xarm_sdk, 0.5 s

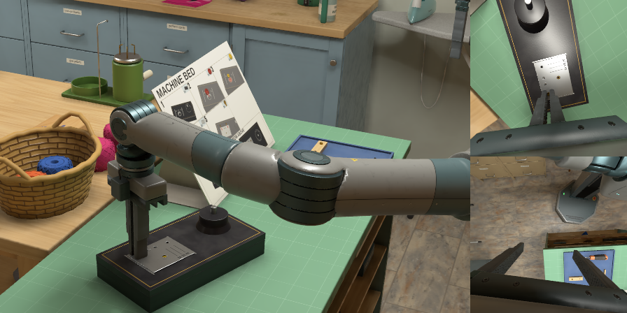R 364 -337 295, 0 0 -100, 0 100 0, 128. L 632 606 66, 0 0 -100, -96 28 0, 7. Base. Camera -193 1541 843, 50 -76 -42, -83 -56 3
right.set_servo_cartesian([363.9, -336.6, 295.1, -180.0, -0.1, 180.0])
right.set_gripper_position(850)
left.set_servo_cartesian([631.9, 606.3, 66.3, -179.8, 0.0, -106.4])
left.set_gripper_position(49)
base.move(0.0, 0.0, 0.0)

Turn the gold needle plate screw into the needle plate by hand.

right.set_servo_cartesian([363.7, -336.7, 295.2, -180.0, 0.0, 180.0])
left.set_servo_cartesian([632.0, 605.9, 66.0, -179.9, -0.1, -170.3])
left.set_gripper_position(3)
base.move(-0.1, -0.1, 0.0)
